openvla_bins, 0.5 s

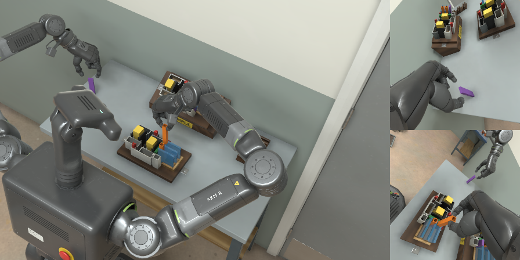R -95 -14 1418, -3 63 77, -85 -42 31, 2, tips 15 34 124, 16 57 125, 6 45 62, -10 42 56, -22 41 51. L -378 -201 1629, -7 62 78, -100 -9 -1, 25, tips 15 -19 124, 15 -74 126, 7 -44 74, -10 -40 66, -22 -39 60. Base. Camera 1277, 7 -62 -78

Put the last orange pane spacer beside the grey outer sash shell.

129 129 129 128 128 128 0 128 128 128 128 128 128 128 128 128 128 128 128 128 128 128 129 128 127 128 128 128 66 128 128 128 128 128 128 128 128 128 128 128 128 128 128 128 128 128 128
